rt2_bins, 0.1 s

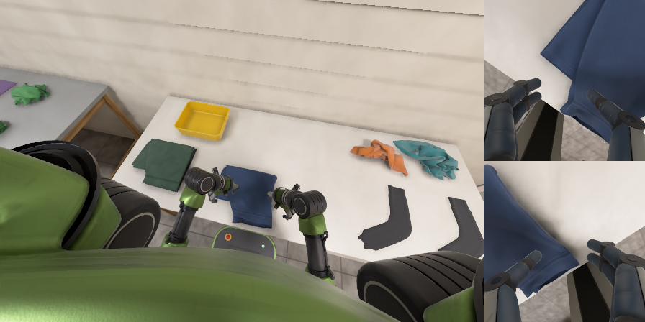R 288 -105 895, -3 -4 -100, -54 -84 5, 69, tips 0 -44 145, 12 42 147, -12 43 146. L 287 142 897, -3 4 -100, 57 -82 -5, 69, tips 0 44 146, 12 -43 147, -12 -43 146. Base. Camera 94 15 1611, 47 11 -88, 22 -97 0

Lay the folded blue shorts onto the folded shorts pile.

0 139 132 128 126 130 124 114 128 128 128 128 128 128 128 128 128 138 128 128 130 129 131 113 128 128 128 128 128 128 128 128 128 128 128 128
